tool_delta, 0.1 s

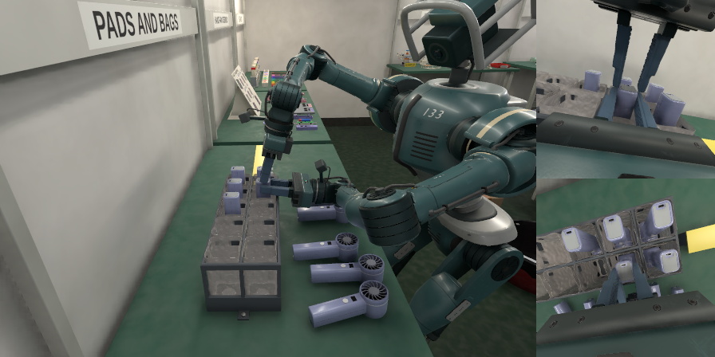R -17 364 744, -26 96 1, 3 0 100, 27. L -17 395 743, -99 -13 2, 1 1 100, 29. Base. Camera 1351, -1 45 89, 100 2 0

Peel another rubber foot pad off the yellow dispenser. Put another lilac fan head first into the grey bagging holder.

R501500496500500500500 L500500500500500500491 B500500500
